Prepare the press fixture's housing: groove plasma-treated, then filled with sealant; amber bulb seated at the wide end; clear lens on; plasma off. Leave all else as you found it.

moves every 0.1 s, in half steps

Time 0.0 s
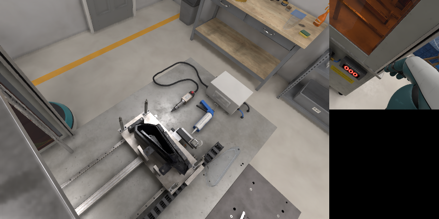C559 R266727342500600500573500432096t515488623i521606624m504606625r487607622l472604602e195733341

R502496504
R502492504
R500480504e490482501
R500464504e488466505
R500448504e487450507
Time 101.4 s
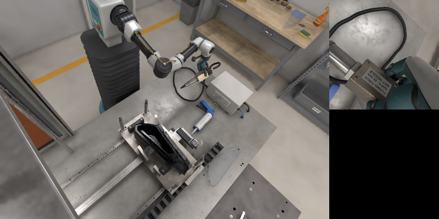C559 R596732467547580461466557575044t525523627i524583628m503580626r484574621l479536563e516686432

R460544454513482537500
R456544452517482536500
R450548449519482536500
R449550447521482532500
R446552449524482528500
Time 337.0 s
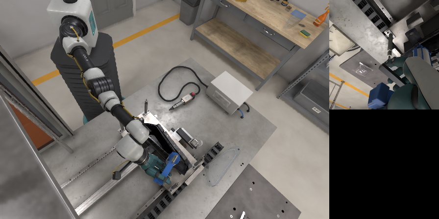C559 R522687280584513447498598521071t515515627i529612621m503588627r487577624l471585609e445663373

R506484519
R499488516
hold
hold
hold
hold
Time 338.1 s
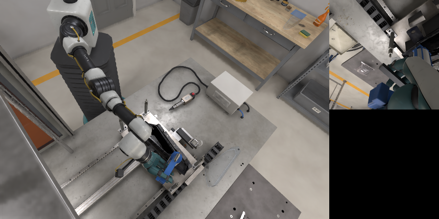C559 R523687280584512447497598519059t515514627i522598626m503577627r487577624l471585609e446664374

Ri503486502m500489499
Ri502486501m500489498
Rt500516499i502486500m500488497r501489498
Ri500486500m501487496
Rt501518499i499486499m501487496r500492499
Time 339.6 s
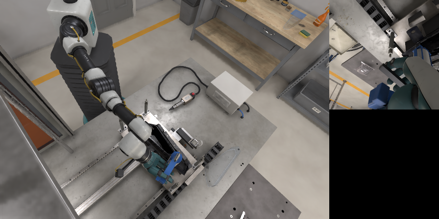C559 R523687280584512447497598519066t515514627i529605624m504585626r486577624l471585609e446664374

Ri500504499
Rt497515499
hold
hold
hold
R489496511
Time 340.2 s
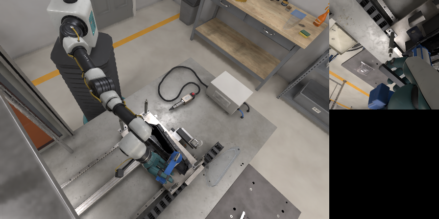C559 R523687280584512447497598519067t514514627i529607623m503586626r486577624l471585609e446664374

R489500511504502496500
hold
hold
R489492511504500498500
R489492511
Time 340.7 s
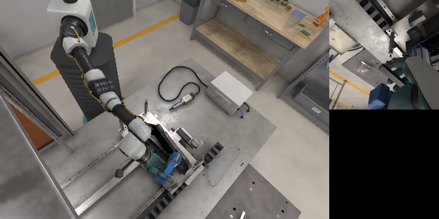C559 R523688280584512446498598519067t514514627i529607623m503586626r486577624l471585609e445665374

hold
hold
hold
hold
Ri493492502m501493499
Ri493487503m500491501
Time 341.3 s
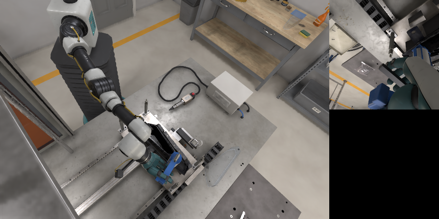C559 R523688280584512446498598519066t514514627i527605624m504584626r486577624l471585609e446664374

Ri496487503m499492501
Ri501486502m499492501
Ri502486501m500491500
Ri503486501m500490499
Ri502486500m500490499
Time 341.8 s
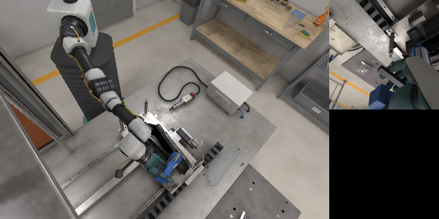C559 R523688280584512446498598519051t512513627i524585627m503573627r487575624l472585609e446664374

Rt500516499i501486499m500489498r501490499
Rt501517499i500488499m501489497r500491499
Ri500493500m501489497r500492499l500493501
hold
hold
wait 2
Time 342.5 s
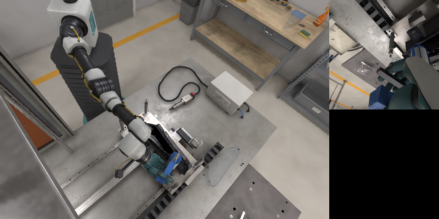C559 R523688280584512446498598519046t512512626i526578627m504568626r487573624l472584609e446664374

Ri501508500m500508500
Ri500505501m500509500
Ri502514499m501508500
Rt500516499i502514498m501509500r500490499
Ri503514497m500510500
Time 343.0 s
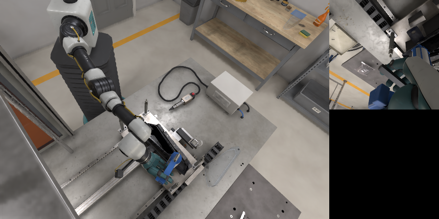C559 R523688280584512446498598519060t513514626i528597626m504580627r486576624l471585609e446664374

Rt499515499i504513496m499507500r501488498l501492501
Ri502509497l502492501
Rt498514499i500503499
hold
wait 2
R491494511507500495500
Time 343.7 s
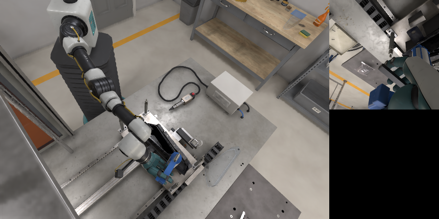C559 R523688280584512446498598519066t513514626i530606623m503585627r486576624l472585609e446664374

R493494511509502491500
R493494511507502491500
hold
hold
hold
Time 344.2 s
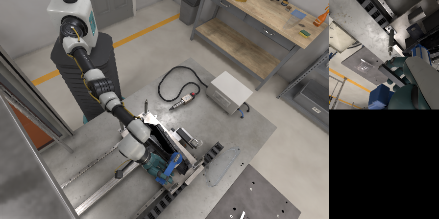C559 R523688280584510446502598521066t513514626i530606623m503585627r487576624l472585609e445665373

hold
hold
Ri492492502m501494499
Ri492487503m500490500
Ri495487502
Ri501486502m499492501
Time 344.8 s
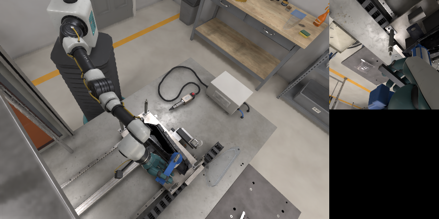C559 R523688280584510446502598521055t513514626i522592626m503576627r487576624l472585609e445665373

Ri501488501m500491500
Ri501489501m500491500
Rt500515499i501488500m500490498
Ri501488500m500489497r500490499
Ri500489500m500490498r500491499
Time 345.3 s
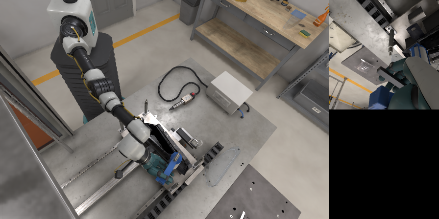C559 R523688280584510446502598521048t511512626i525579627m503569626r487573624l473584609e445665373

hold
hold
hold
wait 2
Ri501511500m500509500
Ri501513499
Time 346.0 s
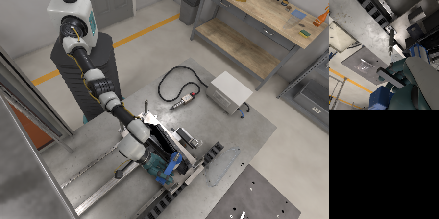C559 R523688280584510446502598521052t511512626i525584627m503573627r487574624l472584609e445665373

Ri501514499m501509500
Rt500515499i502514498m500510500r500490498
Rt499514499i502514497m499509500r501488498
Rt498514499i502512497m499505500l502492501
Ri501505499
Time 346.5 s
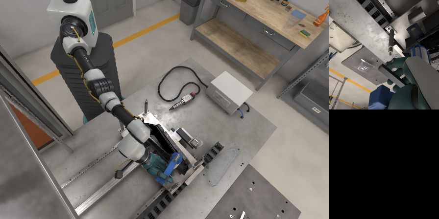C559 R523688280584510446502598521067t512513626i528606623m503585627r487576624l472585609e445665373

Rm500499500
hold
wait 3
R493492515506498497500
R494492518
R496490518506498497500
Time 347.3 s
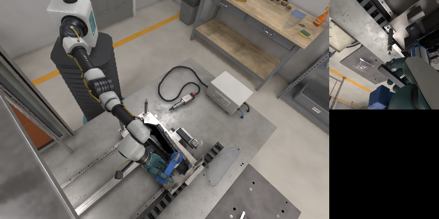C559 R524688280584510447503598522067t512513626i528605624m503584627r487576624l473585609e445664373

hold
hold
hold
hold
Ri493493501m501488498
Ri494487503m500493502
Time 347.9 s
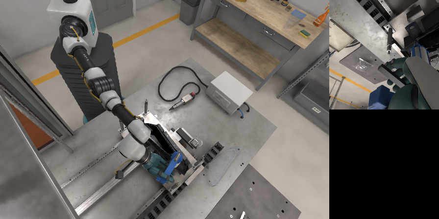C559 R524688280584510447503598522064t511513626i526604624m503581627r487576624l473585609e446663374

Ri497486503m500491500
Ri501486502m500490499
Ri502486501m501488497
Ri502486500m501488496
Rt500515499i501486499m501488496r500490498
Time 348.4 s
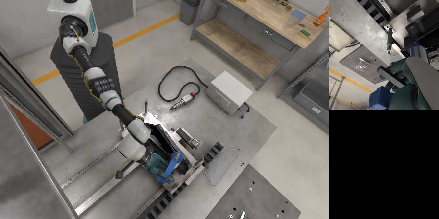C559 R524688280584510447503598522050t510512626i524583627m504570626r487574624l473584609e446663374

Rt501516499i500486499m500489497r500491499
Ri499487498m500491498r500492499l500493501
hold
hold
hold
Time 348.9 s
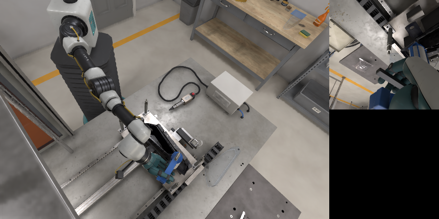C559 R524688280584510447503598522044t509511625i524573626m504566625r487572624l473583609e446663374

Ri501513501m500508500
Ri500510501
Ri501514500m501507499
Rt500515499i502514498m501507498r500490498
Ri503514498m500509500
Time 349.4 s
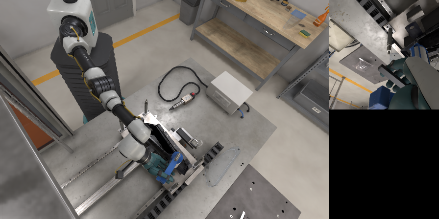C559 R524688280584510447503598522056t510513625i526591626m504575624r487575624l473585609e446663374

Ri503513497m499511500l501492501
Rt499515500i502510498m499507501
Rt499516500l502492501
hold
hold
hold
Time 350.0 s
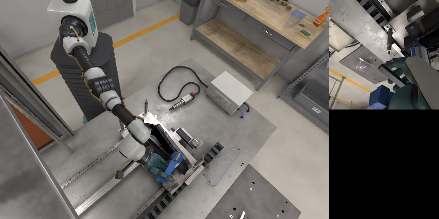C559 R524688280584510447503598522068t510513626i529606623m503586625r487576624l473585609e446663374

R489496513504500496500
R487496515504502496500
R487496513504502496500
hold
hold
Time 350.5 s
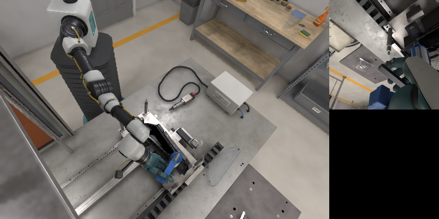C559 R524688280584509446504597522068t511513626i529606623m503586625r487576624l473586609e444667373

hold
hold
hold
Ri493491502m500491500
Ri493487503m499494502
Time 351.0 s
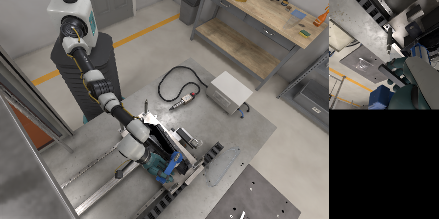C559 R524688280584509447504597522063t511513626i525601625m503581625r487576624l473586609e444667373

Ri497487503m500487497
Ri501486502m501487497
Ri503486501m501487496
Ri503486500m501488495
Ri503486499m501488495
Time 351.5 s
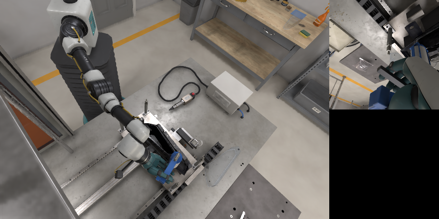C559 R524688280584509447504597522048t510513626i526582627m504569622r487574624l473585609e444667373

Ri501486499m501488495r500490499
Rt501517499i499486498m501488494r500491499
Ri497487498m501489495r500492499l500493501
hold
hold
hold
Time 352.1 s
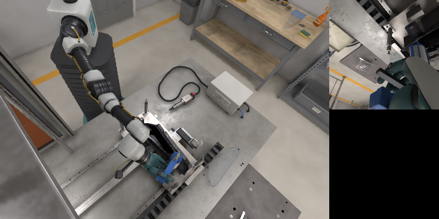C559 R524688280584509447504597522042t509512626i526572626m505564619r487572624l474584609e444667373

Ri501508500m500507499
Ri501514501m501506498
Ri501514500m501506498
Rt500516499i501514499m502506498r500490498
Rt499515499i501514498m501507499r500488498
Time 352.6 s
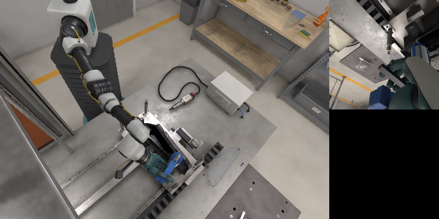C559 R524688280584509447504597522053t510514626i527589626m506573618r487576624l473586609e444667373

Ri501514498m501509500
Rt498514499i502512497m500511501l502492501
Rm498512502
Ri501504499m499510501
hold
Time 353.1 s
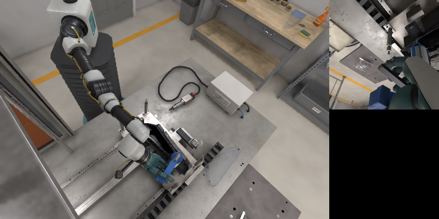C559 R524688280584509447504597522069t509514626i529607622m506590619r487576624l473586608e444667373

hold
hold
R499492516
R506488519502498498500
R514488521500498496500
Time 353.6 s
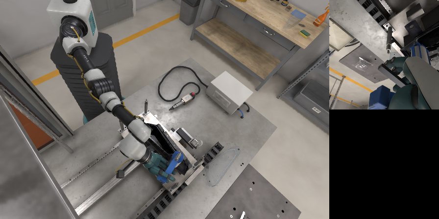C559 R525688281584509447504598522071t509514626i530607623m506592619r487576624l473586608e445665374

R512486521498498498500
R504490520500500498500
hold
R489492511
hold
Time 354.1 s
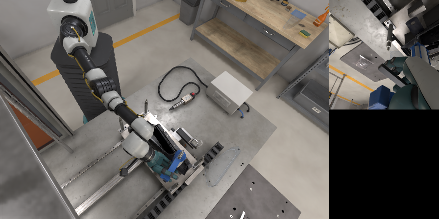C559 R528687282585507447504598520071t509514626i530607623m506592619r487576624l473586608e447665375

hold
hold
hold
Ri492491503m498494503
Ri492487503m497494503
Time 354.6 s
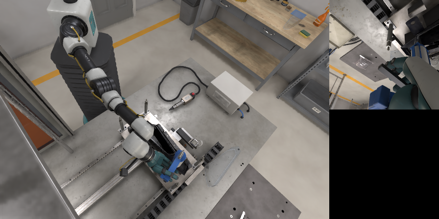C559 R528687282585507447504598520069t509514626i527605623m506591620r487576624l473586608e447665375

Ri495487503m497494503
Ri501486502m499488498
Ri502486501m501488497
Ri503486500m501488497
Ri503486500m501488496
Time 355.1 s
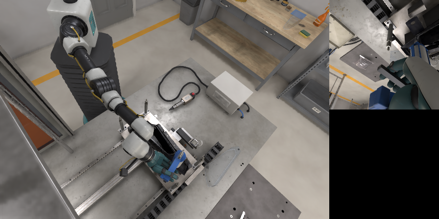C559 R528687282585507447504598520050t508513626i525583627m504573619r487575624l474586608e447665375

Ri503486499m500489495
Rt501515499i501486498m500489495r500489498
Ri499489499m500489495r500491499l500493501
Rt503517500i499493500m500489495
hold
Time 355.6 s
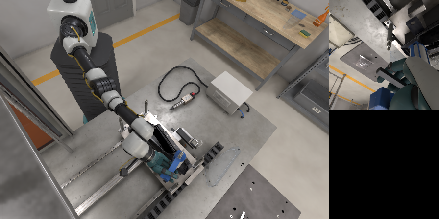C559 R528687282585507447504598520044t508512625i527574626m504565616r487573624l474584609e447665375

hold
hold
Ri501508500m500506499
Ri502513500m501506498
Ri502514500m501506498
Rt499515499i497514498m501510501r500489498
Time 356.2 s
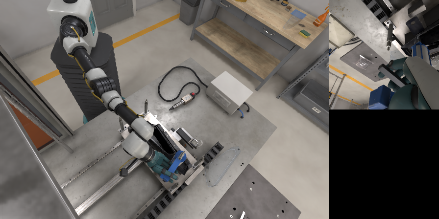C559 R528687282585507447504598520051t510514626i529588626m504573615r487576624l473586608e447665375

Ri495514497m501512503r500487498l501492501
Rt498513499i495514497m501512503
Ri499510498m500512502l502492501
Rt497513499i502505499m499508501
Ri503503499m499502500l503492501
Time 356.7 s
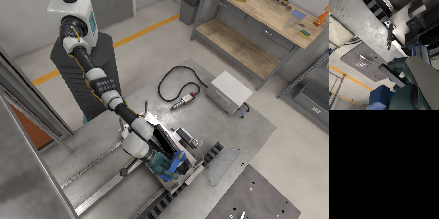C559 R528687282585507447504598520069t509514626i525606623m505591619r486577624l473586608e447665375

hold
hold
hold
Ri494491503m500494503
Ri495487503m499494503
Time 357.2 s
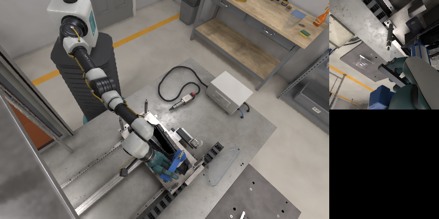C559 R528687282585507447504598520068t508514626i525606623m504588619r486577624l473586608e447665375

Ri497487503m498494503
Ri502486502m500488497
Ri503486501m501488497
Ri502486500m501488496
Ri502486500m500489496
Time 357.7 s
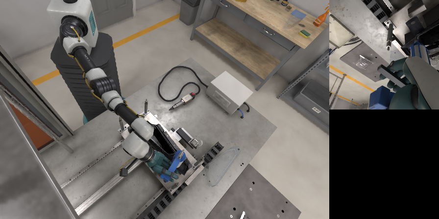C559 R528687282585507447504598520049t507513626i525583626m504572618r487576624l474586608e447665375

Rt500515499i503486499m500489495
Ri502486498m500489495r500489498
Rt502516500i500486498m501489495l501493501
Rm501489495r500491499
Ri499493499m501489494r500492499
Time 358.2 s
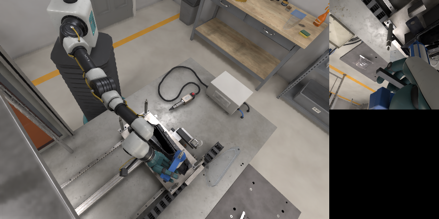C559 R528687282585507447504598520042t506511626i527571625m505565615r487572623l475584608e447665375

hold
hold
Ri501508500m500505499
Ri502513501m501506498
Ri502513501m501506498
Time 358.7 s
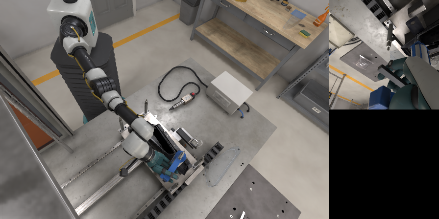C559 R528687282585507447504598520049t508513626i529583626m506571614r487575624l474586608e447665375

Rt500515500i498514500m501508500r500489498
Rt499513499i496514498m501511503r500487498l501492501
Ri495514498m500512503
Rt498512499i498514497m498512502l502491501
Ri501509498m498511502
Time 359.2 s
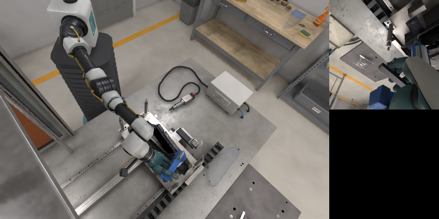C559 R528687282585507447504598520067t508514626i525605623m505587618r487576624l474586608e447665375

Ri503507499m499505502
hold
hold
hold
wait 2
R493492513
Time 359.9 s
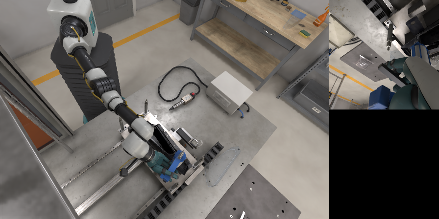C559 R528687282585507447504598520072t507514626i528610623m505590619r487576624l474586608e447665375

R495494516506498497500
hold
hold
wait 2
Ri494495501m499494503
Ri494487504m498494503
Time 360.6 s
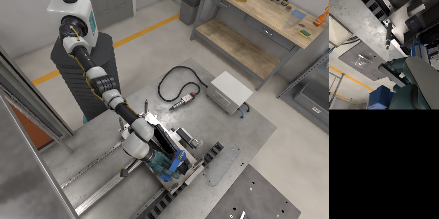C559 R528687282585507448504598521070t507514626i526608623m505589620r487576624l474586608e448662375

Ri497487504m499488499
Ri502486503m500488498
Ri503486502m501488497
Ri503485502m501488496
Ri504485501m500489496
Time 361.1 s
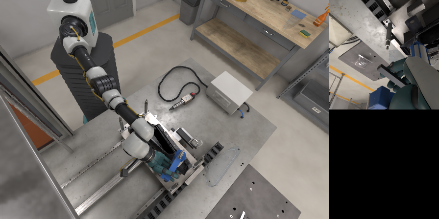C559 R528687282585507448504598521054t506513626i525590628m504573619r487575624l474586608e448662375

Rt501514500i503485500m500489495r500489498
Rt502515500i501485500m500489495
Ri498486499m500489495r500491499l500493501
Rt503516500i495487498m501489494r500492499
hold
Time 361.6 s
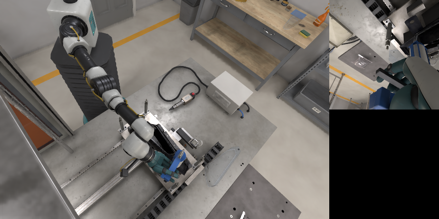C559 R528687282585507448504598521043t505511625i527574628m504564615r487572623l474584608e448662375

hold
Ri499497500m500495497
Ri502514500m500506498
Rm501506498
Ri500514499m502506498
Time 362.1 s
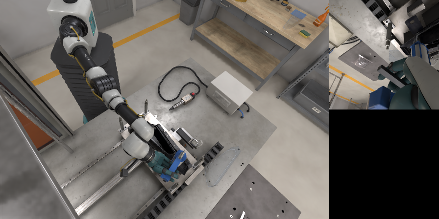C559 R528687282585507448504598521050t507513626i527585627m505570614r487574624l474585608e448662375

Rt500514500i495514498m502511504r500489498
Rt499513499i495514497m501511503
Ri495514497m500512503r500487498
Rt498512499i501511497m498512502r501487498l502492501
Ri504507498
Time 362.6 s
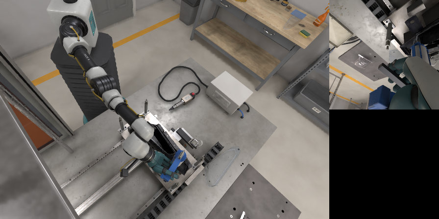C559 R528687282585507448504598521068t507514626i521606623m506586618r487576624l474585608e448662375

hold
hold
R502486524498500502500
R517480534493498505500
R528478543491496509500
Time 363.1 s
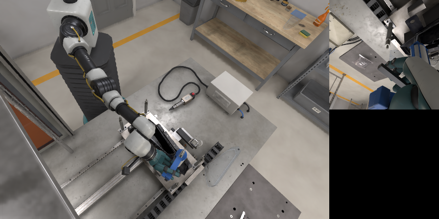C559 R530686284585507448502598518072t506513625i525609622m504591619r487576624l474586608e448666376

R528478541491496509500
R528480541491496509500
R525482538491496507500
R514484527496498504500
hold
